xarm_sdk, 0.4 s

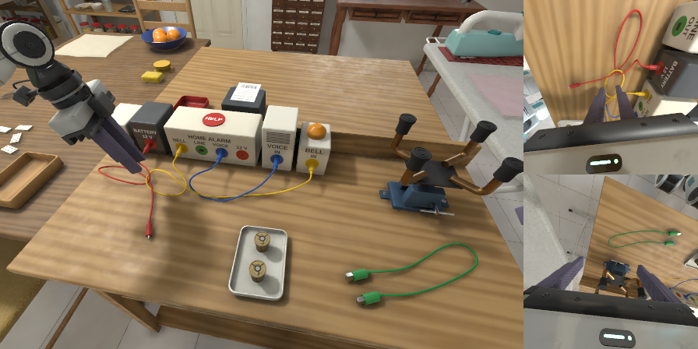R 407 -368 210, 34 7 -94, -21 98 0, 128. L 492 360 97, 8 -28 -96, 96 27 0, 25. Base. Head 10 47. Camera 148 14 486, 67 12 -73, 18 -98 0
right.set_servo_cartesian([407.0, -368.1, 209.9, -179.8, 20.1, -168.1])
right.set_gripper_position(850)
left.set_servo_cartesian([492.3, 359.8, 97.3, 180.0, 16.9, 105.5])
left.set_gripper_position(166)
base.move(0.0, 0.0, 0.0)
head.move(10.1, 47.1)

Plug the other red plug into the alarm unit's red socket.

right.set_servo_cartesian([407.1, -368.1, 210.0, -179.9, 20.1, -168.1])
left.set_servo_cartesian([451.9, 337.6, 95.9, 179.8, 16.9, 76.1])
